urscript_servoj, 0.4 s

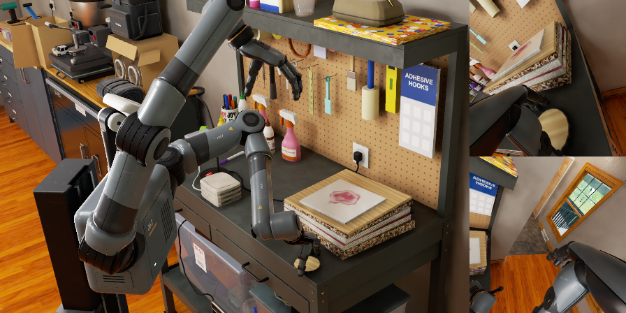R joints 155 35 -98 46 -59 101 -136, 431 81 624, 0 0 -100, 100 0 0, 96, tips 17 -13 122, 29 106 123, 6 107 125, -18 107 121. L joints 86 67 -108 128 61 -92 157, 484 243 16, 0 1 -100, -28 -96 -1, 96, tips 16 10 123, 29 -103 125, 6 -103 124, -18 -103 121. Torso joints 682. Camera 645 -1255 1115, -21 88 -44, 98 19 -8
servoj([2.7094, 0.6024, -1.7067, 0.8060, -1.0365, 1.7596, -2.3797]) # right
rq_move(0) # right
set_thumb([0.017, -0.013, 0.122]) # right
set_index([0.029, 0.106, 0.123]) # right
set_middle([0.006, 0.107, 0.125]) # right
set_ring([-0.018, 0.107, 0.121]) # right
servoj([1.4990, 1.1756, -1.8903, 2.2383, 1.0720, -1.6115, 2.7473]) # left
rq_move(1) # left
set_thumb([0.016, 0.010, 0.123]) # left
set_index([0.029, -0.103, 0.125]) # left
set_middle([0.006, -0.103, 0.124]) # left
set_ring([-0.018, -0.103, 0.121]) # left
set_torso([0.682])

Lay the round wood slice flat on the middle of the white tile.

servoj([1.4978, 1.1739, -1.8906, 2.2367, 1.0711, -1.6106, 2.7478]) # left
rq_move(57) # left
set_thumb([0.017, -0.004, 0.124]) # left
set_index([0.028, -0.093, 0.125]) # left
set_middle([0.006, -0.092, 0.124]) # left
set_ring([-0.017, -0.093, 0.121]) # left
